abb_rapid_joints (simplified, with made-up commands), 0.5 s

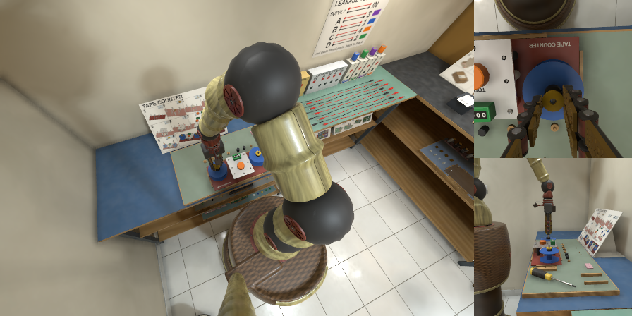R joints -8 0 40 111 0 29 14, 442 58 933, 0 0 -100, 10 100 0, 27. Torso joints 254. Camera 34 161 1728, 43 -23 -87, -47 -88 0
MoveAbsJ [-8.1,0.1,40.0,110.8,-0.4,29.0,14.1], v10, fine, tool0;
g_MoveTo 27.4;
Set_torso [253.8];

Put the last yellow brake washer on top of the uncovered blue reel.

MoveAbsJ [-7.8,1.3,41.1,110.4,0.4,27.0,13.2], v30, fine, tool0;
g_MoveTo 21.6;
